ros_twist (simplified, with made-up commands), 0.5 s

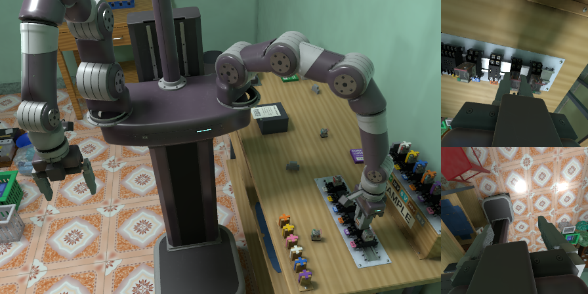R 305 -280 324, 0 0 -100, 0 -100 0, 94. L 342 511 61, 0 1 -100, 100 1 0, 20. Base. Camera 985 2 985, -75 10 -65, 16 99 -3

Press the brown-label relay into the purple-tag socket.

right_twist: {linear: {x: -0.001, y: -0.002, z: 0.000}, angular: {x: 0.00, y: 0.00, z: 0.00}}
right_gripper: {position: 0.094}
left_twist: {linear: {x: -0.001, y: -0.001, z: -0.013}, angular: {x: 0.00, y: 0.00, z: 0.00}}
left_gripper: {position: 0.000}
cmd_vel: {linear: {x: 0.000, y: 0.000}, angular: {z: 0.000}}
